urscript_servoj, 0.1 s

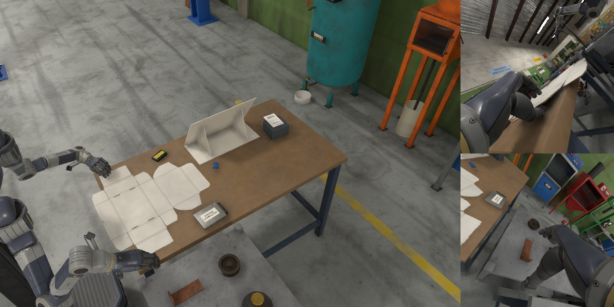R joints 81 49 -30 104 55 -101 -14, 399 -492 1070, 12 -1 -99, 99 -9 12, 96, tips 15 -19 120, 21 112 122, 4 112 122, -13 113 118, -28 110 98. L joints 85 35 -79 53 127 -92 -119, 414 267 829, 36 -71 -60, -17 58 -79, 26, tips 15 -25 124, 21 -66 126, 4 -66 125, -12 -67 122, -28 -69 109. Torso joints 604. Base. Camera 419 -1184 2186, 34 64 -69, 86 -50 -4
servoj([1.4192, 0.8634, -0.5262, 1.8100, 0.9595, -1.7559, -0.2453]) # right
rq_move(0) # right
set_thumb([0.015, -0.019, 0.120]) # right
set_index([0.021, 0.112, 0.122]) # right
set_middle([0.004, 0.112, 0.122]) # right
set_ring([-0.013, 0.113, 0.118]) # right
set_little([-0.028, 0.110, 0.098]) # right
servoj([1.4813, 0.6045, -1.3871, 0.9237, 2.2108, -1.6115, -2.0848]) # left
rq_move(186) # left
set_thumb([0.015, -0.025, 0.124]) # left
set_index([0.021, -0.066, 0.126]) # left
set_middle([0.004, -0.066, 0.125]) # left
set_ring([-0.012, -0.067, 0.122]) # left
set_little([-0.028, -0.069, 0.109]) # left
set_torso([0.604])
set_base([0.000, 0.000, 0.0000])

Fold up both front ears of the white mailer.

set_index([0.021, 0.113, 0.120]) # right
set_ring([-0.012, 0.112, 0.119]) # right
set_little([-0.028, 0.109, 0.099]) # right
servoj([1.4900, 0.6256, -1.3706, 0.8829, 2.2117, -1.6620, -2.0989]) # left
rq_move(182) # left
set_thumb([0.015, -0.024, 0.124]) # left
set_little([-0.028, -0.068, 0.109]) # left
set_base([0.000, 0.000, 0.0001])
